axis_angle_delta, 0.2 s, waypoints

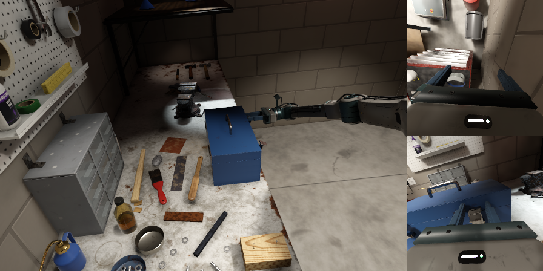R 391 -915 145, 100 0 0, 0 -99 -15, 46. L 527 708 475, 0 0 -100, 0 100 0, 110. Camera 644 187 787, -1 -83 -55, -99 7 -8

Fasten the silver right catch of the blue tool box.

right position: -0.6 0.0 0.2; rotation: 0.26 -0.92 0.30 0.1; gripper: 6.0
left position: -0.1 0.0 0.0; rotation: -0.39 -0.92 0.07 0.1
